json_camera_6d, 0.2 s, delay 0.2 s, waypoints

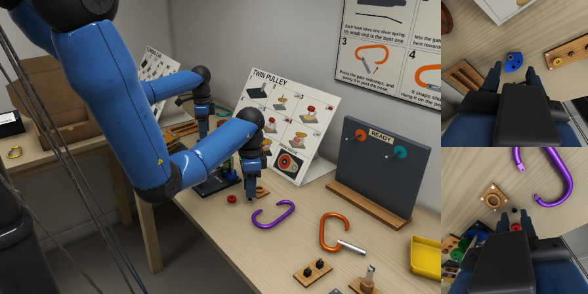R 87 126 1002, 4 87 49, 7 49 -87, 27. L -62 -59 1321, 4 87 49, -8 49 -87, 54. Base. Camera 652, -4 -87 -49
{"right": {"position": [0.087, 0.126, 1.002], "rotation": [0.997, -0.070, 0.036, 0.066, 0.489, -0.870], "gripper": 0.027}, "left": {"position": [-0.062, -0.059, 1.321], "rotation": [0.996, 0.000, -0.087, -0.076, 0.493, -0.866], "gripper": 0.054}, "base": [0.000, 0.000, 0.000]}

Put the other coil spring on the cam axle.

{"right": {"position": [0.089, 0.152, 1.018], "rotation": [0.997, -0.066, 0.028, 0.057, 0.490, -0.870], "gripper": 0.027}, "left": {"position": [-0.062, -0.059, 1.321], "rotation": [0.996, -0.002, -0.086, -0.074, 0.493, -0.867], "gripper": 0.054}, "base": [0.000, 0.000, 0.000]}
